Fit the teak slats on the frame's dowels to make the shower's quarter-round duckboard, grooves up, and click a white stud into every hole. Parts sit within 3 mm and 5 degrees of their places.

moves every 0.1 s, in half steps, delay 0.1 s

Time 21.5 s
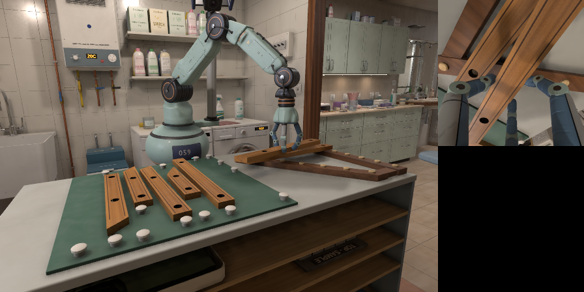C512 R562554485499600500559501419053t500463647i527519647m472519647e504438525

R594512542500524500500
R575516535500518500500
R555514525500512498500
R526506513500508498500
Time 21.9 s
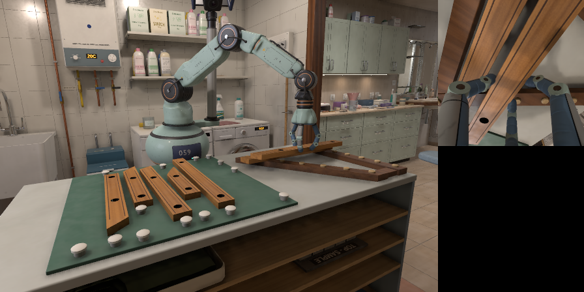C512 R581557494498600500546501411053t500463647i527519647m472519647e515447529

hold
hold
hold
hold
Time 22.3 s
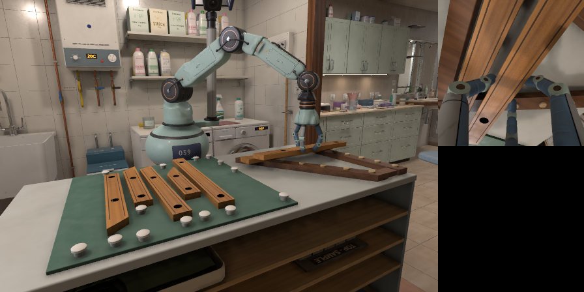C512 R583557495499600500543500410053t500463647i527519647m472519647e517449529

R496512497502498500500
R495522495
R495524495502498500500
R498518500
